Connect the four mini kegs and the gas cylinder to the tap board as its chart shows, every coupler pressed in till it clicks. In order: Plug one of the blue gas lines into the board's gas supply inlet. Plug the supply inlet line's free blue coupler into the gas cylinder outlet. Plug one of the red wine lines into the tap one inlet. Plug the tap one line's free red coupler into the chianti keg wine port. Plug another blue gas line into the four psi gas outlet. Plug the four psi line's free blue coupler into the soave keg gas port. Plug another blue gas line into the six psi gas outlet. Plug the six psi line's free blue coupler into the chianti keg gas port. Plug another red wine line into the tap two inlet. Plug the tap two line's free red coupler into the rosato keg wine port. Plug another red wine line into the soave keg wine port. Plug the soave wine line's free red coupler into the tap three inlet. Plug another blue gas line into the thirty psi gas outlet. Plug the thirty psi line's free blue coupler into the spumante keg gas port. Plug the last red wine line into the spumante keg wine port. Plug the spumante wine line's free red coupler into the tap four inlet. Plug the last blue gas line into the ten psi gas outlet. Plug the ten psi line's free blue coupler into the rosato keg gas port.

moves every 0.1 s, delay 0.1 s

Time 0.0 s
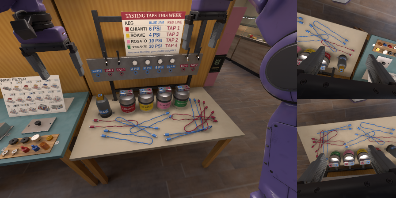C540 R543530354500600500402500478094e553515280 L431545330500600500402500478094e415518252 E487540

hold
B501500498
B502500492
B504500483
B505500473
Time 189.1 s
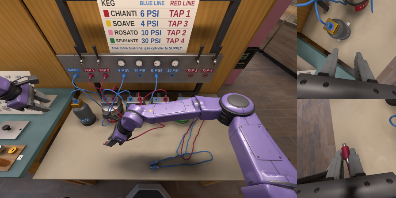C548 R459629298442580487507521597017e574573303 L381604330515594531536524410038e364574233 E501548

R566463502494517488500
R567465504495518489500
R567468508496520489500
R567470511497521490500
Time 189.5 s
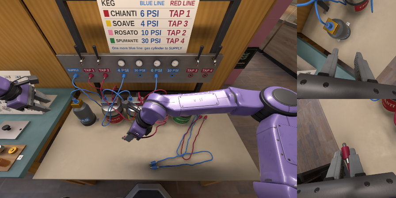C548 R482616299451587494532524592017e593561295 L381604330515594531536524410038e364574233 E501548

R567473514498523492500
R567476517499525493500
R566479521500526494500
R565481525502527495500
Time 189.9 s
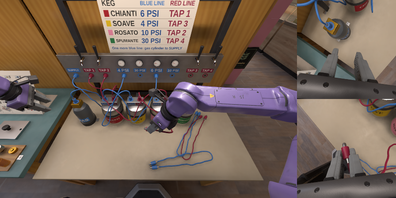C548 R503608304457590505556522580017e607557285 L381604330515594531536524410038e364574233 E501548

R563483529504528497500
R561485533506529499500
R559488537508529502500
R556491541510529504500
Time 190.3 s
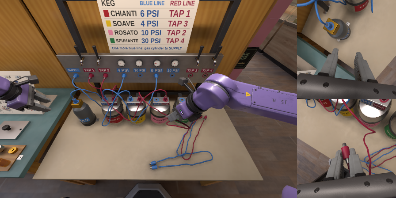C548 R526602315464590524580517557017e621557268 L381604330515594531536524410038e364574233 E501548

R553494545512528505500
R550495548514528507500
R546497552515527509500
R543499556516526511500
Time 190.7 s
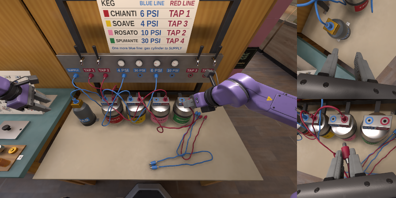C548 R546599333470580552595519525017e629564254 L381604330515594531536524410038e364574233 E501548

R539502560517523512500
R536504563517521513500
R530508566516518513500
R525510568514515511500
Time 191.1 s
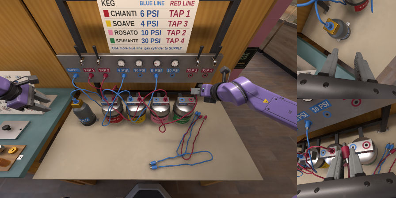C548 R559600355476564573595531504017e629568253 L381604330515594531536524410038e364574233 E501548

R518512564509509507500
R513512556505505504500e488503530
R508510544
R505508532
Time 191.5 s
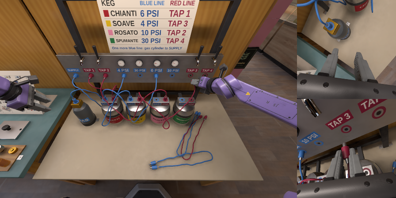C548 R564605376478556580593538499017e625568264 L381604330515594531536524410038e364574232 E501548

R502504519
hold
hold
R501500500
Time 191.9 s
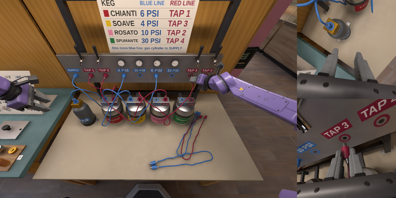C548 R564606381478555580593538499017e623568267 L381604330515594531536524410038e364574233 E501548

hold
hold
hold
hold
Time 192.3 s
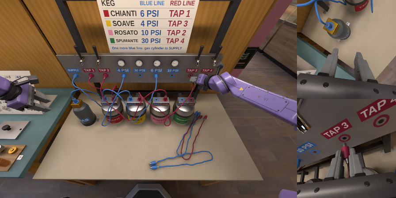C548 R565606381478555580593538499017e623568267 L381604330515594531536524410038e364574233 E501548

R501500500
hold
hold
hold
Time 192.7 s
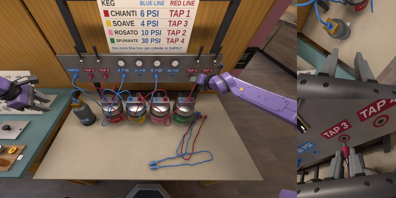C548 R565606381478555580593538499017e623568267 L381604330515594531536524410038e364574233 E501548

R501500504499499500500
R501500508498499500500
R501500510
R500500509499499499500
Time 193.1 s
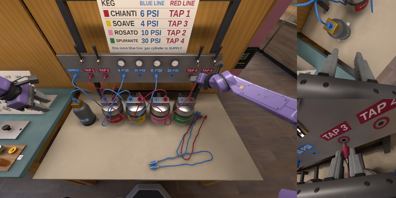C548 R565606383477557579593538499017e622568269 L381604330515594531536524410038e364574233 E501548

R500500507
R500500506
R500500505
R500500505
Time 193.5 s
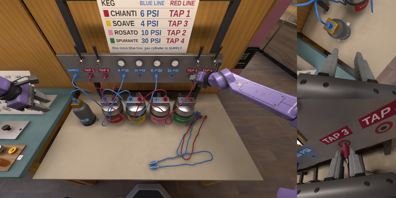C548 R565606385477557579593537500017e621567271 L381604330515594531536524410038e364574233 E501548

hold
hold
hold
R501500505
R502500508501501500500
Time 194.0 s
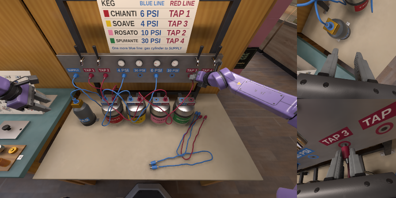C548 R565606386477557579593537500017e621567272 L381604331515594531536524410038e364574233 E501548

R502500510502501500500
R502500511
R503500513
R503500515502501500500
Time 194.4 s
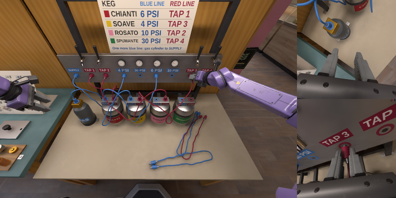C548 R565606388477557579593537500017e620568273 L381604331515594531536524410038e364574234 E501548

R503501514503502500500
R503501512
R503501505501501500500
R502501502499500500500
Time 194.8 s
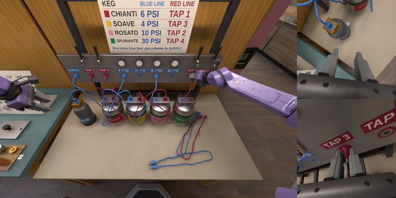C548 R565606389477556580593538500017e620568274 L381604331515594531536524410038e365574234 E501548

R502501501
hold
hold
R502502501500500499521
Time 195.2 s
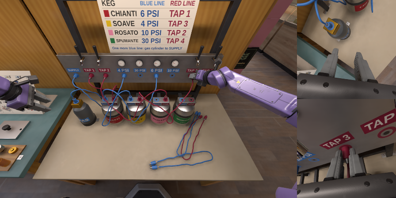C548 R565606388477557579593538500017e620567273 L381604330515594531536524410038e364574233 E501548

L501500501
hold
R500499500
R500498499
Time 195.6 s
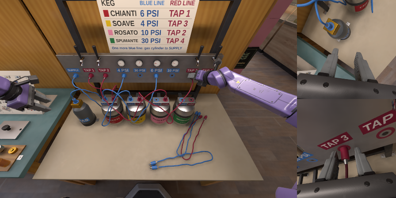C548 R565606388477557579593537500038e620567272 L381604330515594531536524410038e364574233 E501548

R502495494
R506491487500501500500
R514484477502502499500
R524479471504505497500
